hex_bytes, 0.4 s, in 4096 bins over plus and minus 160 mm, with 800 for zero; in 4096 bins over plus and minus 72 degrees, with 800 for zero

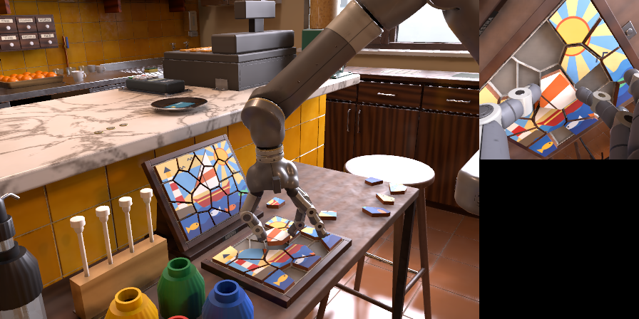R 73 462 835, 9 100 1, 99 -9 10, 47, tips 0 -37 175, 30 95 176, 0 34 178, -30 95 176. Base. Camera 517, -1 33 94, 100 3 0

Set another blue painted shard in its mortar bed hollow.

8097F684E800800800C87800800800800800800800800800800800800800800800
